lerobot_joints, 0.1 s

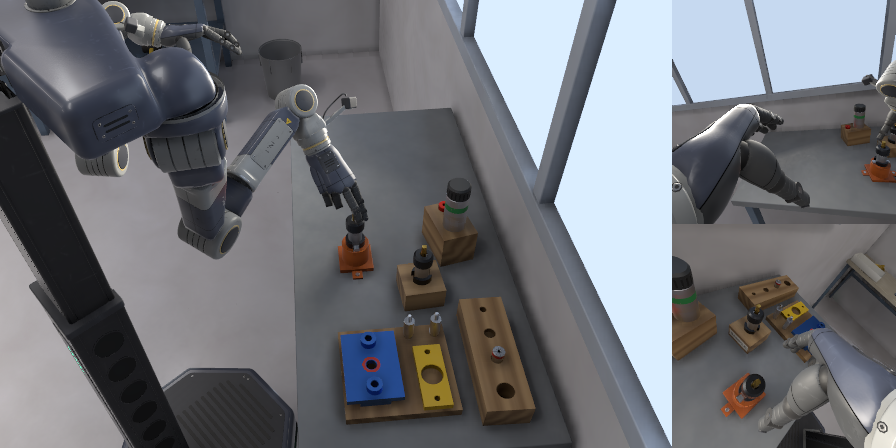R joints -58 22 41 93 -52 -112 109, 421 -173 213, 20 0 -98, -25 -97 -6, 96, tips 15 -13 123, 24 105 125, 6 107 125, -10 40 66, -21 39 60. L joints 63 10 -20 116 74 -97 -23, 402 232 381, 21 -61 -76, -87 23 -43, 96, tips 15 12 123, 21 -106 124, 4 -106 125, -13 -107 122, -28 -104 102. Torso joints 790. Base. Camera -222 -862 1085, 47 53 -71, 73 -68 -3
{"right_j1.pos": -57.5, "right_j2.pos": 21.6, "right_j3.pos": 41.3, "right_j4.pos": 92.7, "right_j5.pos": -52.4, "right_j6.pos": -112.2, "right_j7.pos": 108.6, "right_grip.pos": 100, "right_thumb_x.pos": 14.7, "right_thumb_y.pos": -12.8, "right_thumb_z.pos": 122.7, "right_index_x.pos": 23.5, "right_index_y.pos": 105.1, "right_index_z.pos": 124.5, "right_middle_x.pos": 6.2, "right_middle_y.pos": 106.5, "right_middle_z.pos": 124.9, "right_ring_x.pos": -10.3, "right_ring_y.pos": 40.2, "right_ring_z.pos": 66.0, "right_little_x.pos": -21.5, "right_little_y.pos": 39.3, "right_little_z.pos": 59.6, "left_j1.pos": 63.5, "left_j2.pos": 10.1, "left_j3.pos": -20.0, "left_j4.pos": 116.5, "left_j5.pos": 73.9, "left_j6.pos": -96.8, "left_j7.pos": -22.9, "left_grip.pos": 100, "left_thumb_x.pos": 15.0, "left_thumb_y.pos": 12.0, "left_thumb_z.pos": 123.1, "left_index_x.pos": 21.1, "left_index_y.pos": -105.6, "left_index_z.pos": 124.2, "left_middle_x.pos": 4.0, "left_middle_y.pos": -106.2, "left_middle_z.pos": 125.3, "left_ring_x.pos": -12.6, "left_ring_y.pos": -106.9, "left_ring_z.pos": 121.5, "left_little_x.pos": -28.2, "left_little_y.pos": -104.4, "left_little_z.pos": 102.2, "t1.pos": 790.0, "forward.pos": 0.0, "left.pos": 0.0, "turn_left.pos": 0.0}

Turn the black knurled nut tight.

{"right_j1.pos": -61.5, "right_j2.pos": 15.4, "right_j3.pos": 39.6, "right_j4.pos": 100.7, "right_j5.pos": -50.2, "right_j6.pos": -111.6, "right_j7.pos": 107.3, "right_grip.pos": 100, "right_thumb_x.pos": 14.7, "right_thumb_y.pos": -12.7, "right_thumb_z.pos": 123.2, "right_index_x.pos": 23.7, "right_index_y.pos": 105.4, "right_index_z.pos": 124.2, "right_middle_x.pos": 6.2, "right_middle_y.pos": 106.6, "right_middle_z.pos": 124.8, "right_ring_x.pos": -10.3, "right_ring_y.pos": 40.2, "right_ring_z.pos": 66.1, "right_little_x.pos": -21.2, "right_little_y.pos": 39.3, "right_little_z.pos": 59.7, "left_j1.pos": 63.4, "left_j2.pos": 10.1, "left_j3.pos": -20.0, "left_j4.pos": 116.4, "left_j5.pos": 73.8, "left_j6.pos": -96.7, "left_j7.pos": -22.9, "left_grip.pos": 100, "left_thumb_x.pos": 15.0, "left_thumb_y.pos": 11.9, "left_thumb_z.pos": 123.1, "left_index_x.pos": 21.1, "left_index_y.pos": -105.6, "left_index_z.pos": 124.2, "left_middle_x.pos": 4.0, "left_middle_y.pos": -106.2, "left_middle_z.pos": 125.3, "left_ring_x.pos": -12.6, "left_ring_y.pos": -106.9, "left_ring_z.pos": 121.5, "left_little_x.pos": -28.2, "left_little_y.pos": -104.4, "left_little_z.pos": 102.2, "t1.pos": 790.0, "forward.pos": 0.0, "left.pos": 0.0, "turn_left.pos": 0.0}
